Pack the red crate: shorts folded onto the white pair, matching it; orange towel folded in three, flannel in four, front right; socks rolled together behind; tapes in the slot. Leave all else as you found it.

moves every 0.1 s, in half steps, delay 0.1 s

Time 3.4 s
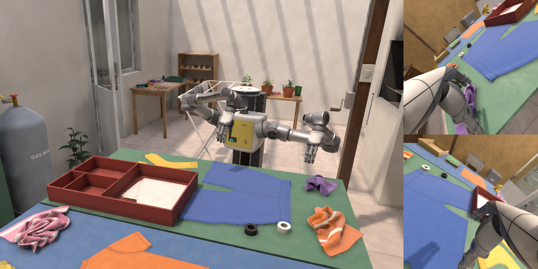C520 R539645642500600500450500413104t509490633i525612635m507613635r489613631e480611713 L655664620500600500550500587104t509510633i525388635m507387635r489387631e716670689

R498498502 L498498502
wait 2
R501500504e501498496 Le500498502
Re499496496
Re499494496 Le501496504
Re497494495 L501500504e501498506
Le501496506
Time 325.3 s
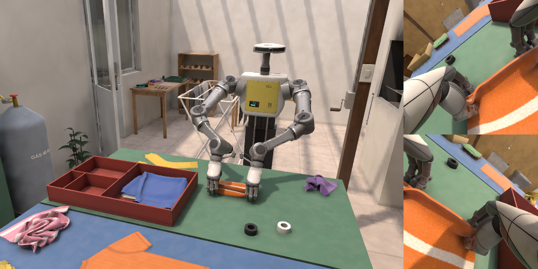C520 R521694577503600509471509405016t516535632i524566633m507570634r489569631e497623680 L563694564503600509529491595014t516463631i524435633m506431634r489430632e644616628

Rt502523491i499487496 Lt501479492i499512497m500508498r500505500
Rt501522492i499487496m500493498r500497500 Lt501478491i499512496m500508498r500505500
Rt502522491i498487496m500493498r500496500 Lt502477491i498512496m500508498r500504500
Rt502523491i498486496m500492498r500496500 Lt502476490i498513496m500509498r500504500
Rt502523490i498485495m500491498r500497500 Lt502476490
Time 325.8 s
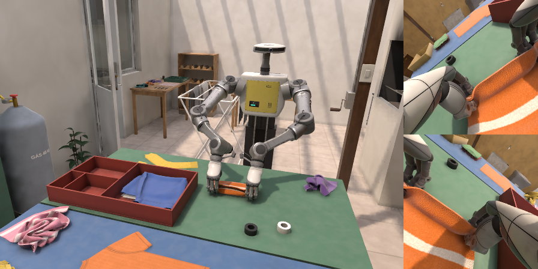C520 R521694577503600508471509405007t517540631i524562633m506565633r489563632e497623680 L563694564503600508529491595007t517461632i524439633m507436634r489437632e644616628

R500506502t502524490r500497500 Lt502475489i499515495m499510497r500503499
Rt502525489i498484494m500490497r500497500 Lt503473489r500503499
Rt502526489r500497500 L503504503t503473488i498515494m499510496
R501502504498500500500t502526489i498484494 L503502503498500500500t503472488m500510496r500503500
R501496504t503527489m500490497r500498499 L503496503t503472488i497515494m500511496
R501490504497500503500t503527488i498483493r500498499 L503490505496500501500t503472488
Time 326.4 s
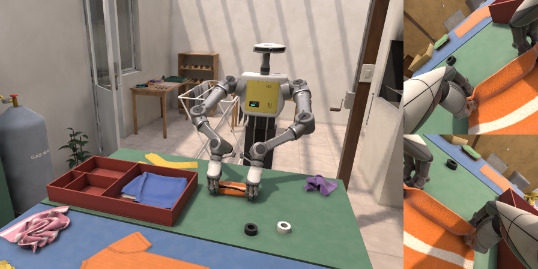C520 R521693577503600507471508405006t517539632i524561634m507563635r489559632e496623681 L563693564502600507529492595006t517461632i524440634m506438635r489442632e645616628

R501482506t503528488m499489496r500497500 L503482505t503471488i498517494r500502500
R502474508497502503500t503528488i498482493r500497500 L504474507496500501500t503471487i498517493m499511495
R502466508495500503500t503528488 L504468507494500501500t503470487m499512495r500502500
R502466508494500501500t503529487m500489495 L504468509494500501500t503470486i497518492r500502500
R504468507494500501500t503530487i497482492r500498499 L504470509494500501500t503470486
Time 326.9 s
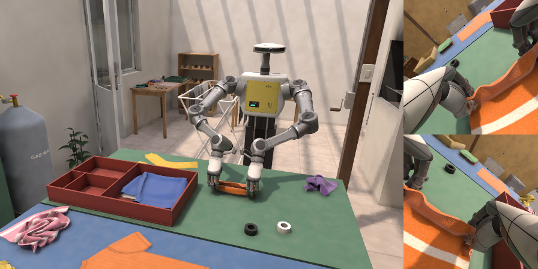C520 R521687578501600503470503405005t517539633i525560635m506562635r489557632e493622683 L564687565501600503529497596006t517461633i523440635m506439635r489444632e650613626

R502472508494500501500t503530487m500488495 L504472507t503470486m500512495
R502470508t503530487i497481492 L506472507497500503500t503469486
R504470509496500501500t503530487r500498500 L504470509497500503500t503469486r500501499
R504470509497500503500t503530487r500497500 L504470511496500501500t503469486r500502499e507484494
R503470512497500503500t503531486i497480491 L504470511496500501500t503469486i499519492
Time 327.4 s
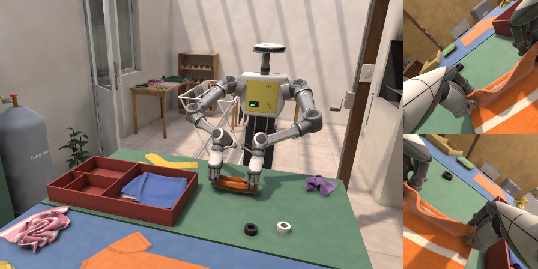C520 R521679580499600499470498405005t517540633i524560636m507562636r488556632e489620685 L564679567500600499530501595005t517461633i523440635m506439636r489445631e654610625

R504470511496500501500t503531486m499487495e490484502 L504470511496500501500t503469486
R504472511496500501500t504531486 L504472511496500501500t504469486m500513494
R503472512t504531486 L506472511t504468486i492515493r500502500
R505472513498500500500t504532486 L507472513498500500500t504468486i491514494
R505470513496500501500t504532486 L505472513496500501500t504468486
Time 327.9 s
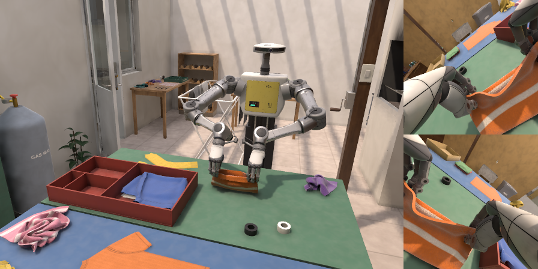C520 R522672582498600495470495405005t517539634i518560635m506560635r488554632e486616687 L565672570499600495530505595005t517461633i525441635m508439636r489446632e658607624

R503472516t504532486 L507472513t504468486i496519492
R503474516498500502500t504532486 L507472515498500500500t504468485i497520491m498514494
R503472516498500502500t504532485i503479491 L507472515498500500500t504468485
R503472516498500500500t504532485 L507472515498500500500t504467485r500502500
R503476516498500500500t504532485 L505474513498500500500t504467485i491515493m499515494
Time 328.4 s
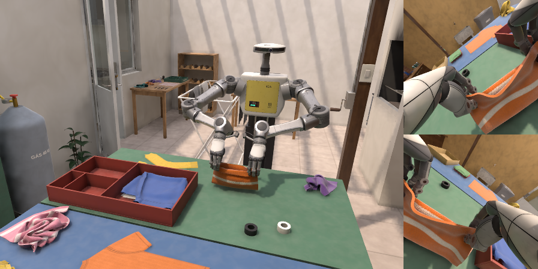C520 R523665586497600493471492405005t517539634i519560635m506560636r488554632e482614689 L566665573498600492530508595003t517461634i530445635m507439636r488447632e662604623

R505482513498500500500t504532485r500498499 L505480513498500500500t504466485e502488498
R504486509t504532485 L504486509t504466485i493518492
R502490508t504532485 L506490507t504467484i498521490m499514493
Rt504532485 Lt504466484m499515493
Rt504532485 Lt504466484i495520491
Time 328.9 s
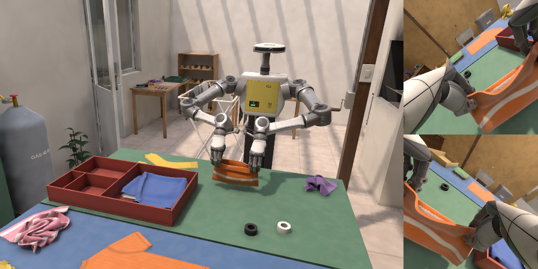C520 R524662588497600492471491405005t517539634i520560636m506560636r488554632e481613690 L567662575498600491529509595003t517461634i527443635m506440637r488448632e663602623

Rt504532485 L500498502t504466484
Rt504532485 Lt504466484
Rt504532485 Lt504466484i497521490
Rt504532485 Lt504466484
Rt504532485 Lt504466484
Rt504532485 Lt504466484
Rt504532485 Lt504466484
Rt504532485 Lt504466484
R501494504t504532485 L505496503t504466484
R500488508t504532485 L504488507t504466484
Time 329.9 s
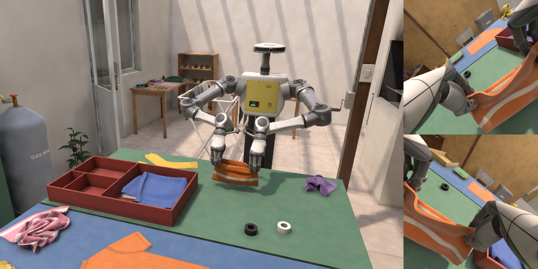C520 R524662588497600492471491405005t517539634i520560636m506560636r488554632e481613690 L566661575498600492530509595003t517461634i523442636m505440637r488448632e663602623

R499478513t504532485 L503480512t504466484
R499470516t504532485 L503472516t504466484
R500464520502500500500t504532485 L502464520502500500500t504466484
R500456527t504532485e485470505 L501456524t504466484
R498450529502500500500t504532485 L502450526502498500500t504466484
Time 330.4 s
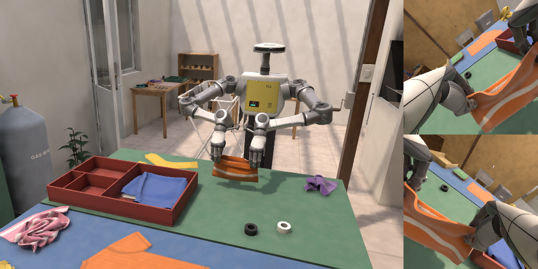C520 R524655591497600492471492405005t517539634i520560635m506560636r488554632e478609692 L566655578498600492530508595003t517461634i523442636m505440637r488448632e664598622

R498448529t504532485 L502450528t504466484e499464496
R498448529502500500500t504532485 L502450526502500498500t504466484e497464497
R498448527504500499500t504532485 L500450527503500497500t504466484
R500452527t504532485 L502452526t504466484
R499458523t504532485 L503458522t504466484
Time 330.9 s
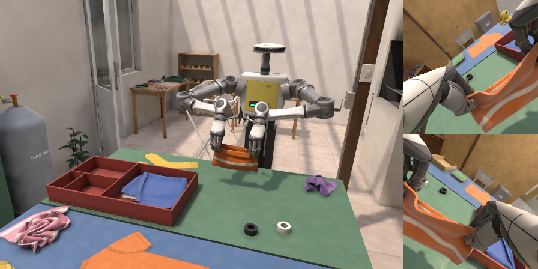C520 R523642599498600494470493405005t517539634i520560635m506560636r488554632e473601695 L566642585498600494530506595003t517461634i523442636m505440637r488448632e664590621

R500464520t504532485 L502466518t504466484
R499472515502500500500t504532485 L503474514502500500500t504466484
R500482510t504532485 L502482510t504466484
Rt504532485 Lt504466484
Rt504532485 Lt504466484
